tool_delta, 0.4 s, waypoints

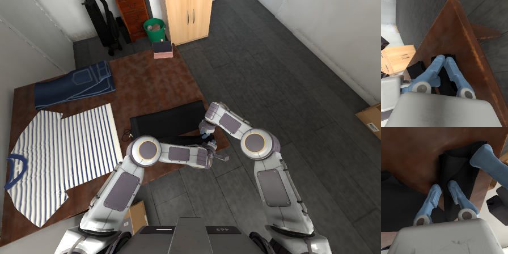R 74 684 223, -21 94 -26, 28 -19 -94, 15. L 125 686 172, 38 69 61, -37 72 -58, 0. Base. Head 0 69. Camera 1325, 0 93 36, 100 0 0

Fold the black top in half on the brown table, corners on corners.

R503485494521504519509 L500502501499500499500 B500500500 E500500
